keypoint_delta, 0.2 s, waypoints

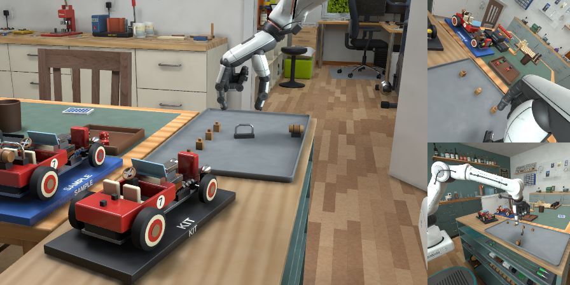R 76 276 1238, 0 100 0, -100 0 -3, 45, tips 21 20 176, 21 112 178, 9 62 105, -14 57 94, -30 56 85. Base. Camera 1137, 0 30 95, 100 -1 0

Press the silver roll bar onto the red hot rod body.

R508513525497500506507501494t500500500i500500500m500500500r500500500l501500500 B500500500
